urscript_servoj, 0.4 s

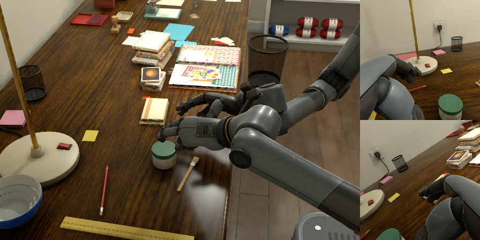R joints 20 3 -51 93 -43 -71 139, 597 75 842, 70 52 -49, 59 -81 0, 96, tips 17 -13 122, 29 106 123, 6 107 125, -13 40 67. L joints 6 58 1 109 -114 47 -147, 580 234 908, 28 -51 -82, -96 -14 -24, 96, tips 17 13 122, 29 -106 123, 6 -107 125, -13 -40 67. Torso joints 550. Camera 460 1013 1544, 14 -79 -59, -99 -17 -1
servoj([0.3550, 0.0502, -0.8920, 1.6249, -0.7457, -1.2456, 2.4261]) # right
rq_move(0) # right
set_thumb([0.017, -0.013, 0.122]) # right
set_index([0.029, 0.106, 0.123]) # right
set_middle([0.006, 0.107, 0.125]) # right
set_ring([-0.013, 0.040, 0.067]) # right
servoj([0.1030, 1.0159, 0.0209, 1.9111, -1.9942, 0.8202, -2.5648]) # left
rq_move(0) # left
set_thumb([0.017, 0.013, 0.122]) # left
set_index([0.029, -0.106, 0.123]) # left
set_middle([0.006, -0.107, 0.125]) # left
set_ring([-0.013, -0.040, 0.067]) # left
set_torso([0.550])

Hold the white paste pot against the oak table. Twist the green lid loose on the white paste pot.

servoj([0.5197, -0.0466, -0.9999, 1.3836, -0.7075, -1.4048, 2.5971]) # right
set_index([0.029, 0.106, 0.124]) # right
servoj([0.3293, 0.9799, -0.1753, 1.8013, -2.0886, 0.9092, -2.5947]) # left
